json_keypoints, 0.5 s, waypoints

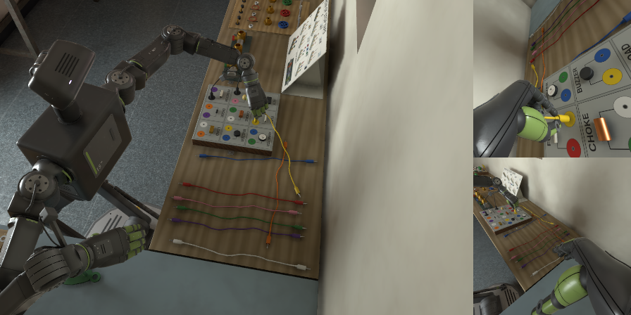R 323 -278 378, -31 38 -87, 77 64 1, 96, tips 15 -12 123, 21 106 124, 4 106 125, -13 107 122, -28 104 102. L 458 487 87, 20 12 -97, -50 87 0, 0, tips 15 -36 124, 16 -58 126, 7 -44 74, -10 -40 66, -21 -39 60. Base. Camera 713 -546 1247, -18 56 -81, 94 34 2
{"right": {"points": [360.2, -324.3, 482.2, 278.1, -315.2, 377.6, 367.3, -241.1, 378.3], "thumb": [15.0, -12.1, 123.1], "index": [21.1, 105.7, 124.2], "middle": [4.0, 106.3, 125.3], "ring": [-12.5, 106.7, 121.6], "little": [-28.1, 104.4, 102.2]}, "left": {"points": [434.0, 473.3, 203.5, 453.2, 495.8, 86.8, 463.3, 478.5, 86.8], "thumb": [15.4, -35.8, 124.0], "index": [15.9, -57.7, 125.6], "middle": [6.5, -43.5, 74.2], "ring": [-10.2, -40.0, 66.1], "little": [-21.4, -39.0, 59.8]}, "base": [0.0, 0.0, 0.000]}

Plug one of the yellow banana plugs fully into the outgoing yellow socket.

{"right": {"points": [359.9, -324.8, 482.1, 277.8, -315.6, 377.5, 367.0, -241.5, 378.3], "thumb": [14.9, -12.0, 123.1]}, "left": {"points": [434.2, 472.5, 197.3, 452.8, 494.6, 80.4, 462.8, 477.3, 80.4], "thumb": [16.5, -51.1, 118.9], "index": [18.7, -40.8, 119.3], "middle": [6.3, -43.5, 70.8], "ring": [-10.1, -40.4, 62.7], "little": [-20.7, -39.0, 56.9]}, "base": [0.0, 0.1, 0.000]}
